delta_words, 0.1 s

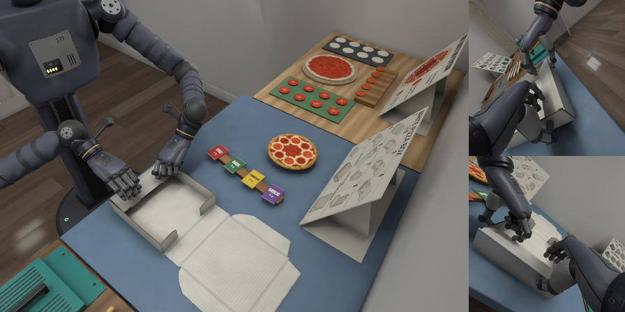R -287 758 588, 29 94 -18, 79 -34 -51, 46, tips 15 16 124, 21 77 125, 4 78 125, -13 77 121, -28 80 109. L -187 785 670, -8 99 -12, 56 15 81, 29, tips 16 -16 107, 16 -78 108, 6 -43 75, -10 -40 66, -22 -39 60. Base. Camera 821, 2 72 69, 100 -3 0

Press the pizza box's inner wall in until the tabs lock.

R right 2 down 17 near 1 tipaway 2 tipleft 4 close 9t500508499i500496500m500497500r500495500l500495500 L left 1 down 5 away 1 tipaway 1 close 1t500501500i500502500m500500500r500500500l500500499 B500500500
